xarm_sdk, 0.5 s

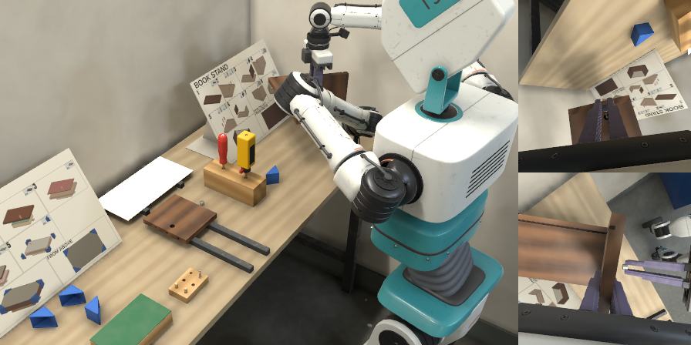R 565 -192 1062, -2 3 -100, -86 51 3, 16. L 501 -169 1000, 80 -32 -51, 44 89 13, 13. Base. Camera -427 1071 1947, 56 -58 -59, -72 -70 0
right.set_servo_cartesian([565.4, -191.6, 1061.7, 178.3, 1.0, -120.5])
right.set_gripper_position(105)
left.set_servo_cartesian([501.2, -168.6, 999.8, 165.7, 58.4, 141.7])
left.set_gripper_position(83)
base.move(0.0, 0.0, 0.0)

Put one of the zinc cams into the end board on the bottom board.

right.set_servo_cartesian([564.8, -191.8, 1065.0, 180.9, 0.0, -119.9])
right.set_gripper_position(0)
left.set_servo_cartesian([504.7, -170.1, 1006.1, 151.9, 57.2, 125.9])
left.set_gripper_position(0)
base.move(-0.1, 0.0, 0.0)
